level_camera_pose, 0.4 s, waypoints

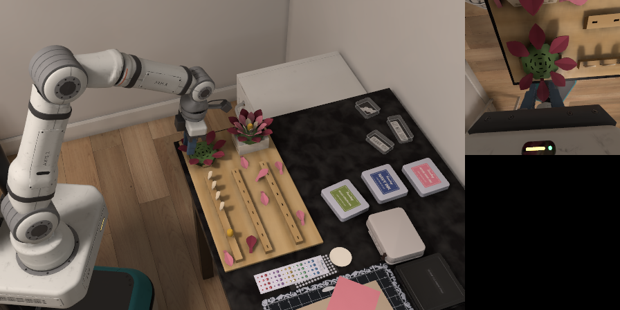R -141 1195 1045, -17 98 -6, 32 -1 -95, 25. Base. Camera 1258, -1 76 65, 100 2 0
R465799511483598494532499405025 B500500500

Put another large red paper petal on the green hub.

R465800511483598494532500405023 B499500500
